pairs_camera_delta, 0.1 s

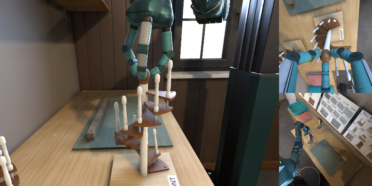R 10 -46 345, -11 97 21, 77 21 -60, 25, tips 0 -21 150, 18 10 150, -18 11 151. Base. Camera 337, -1 -96 -28

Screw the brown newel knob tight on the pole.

position x=+0 y=+0 z=+0 rotation rx=-0.2 ry=-21.1 rz=-6.3 grip=-2 thumb thumb_x=+0 thumb_y=+1 thumb_z=+0 index index_x=-1 index_y=-1 index_z=-1 middle middle_x=+1 middle_y=-1 middle_z=-1 | base forward=+0 left=+0 turn_left=+0.0
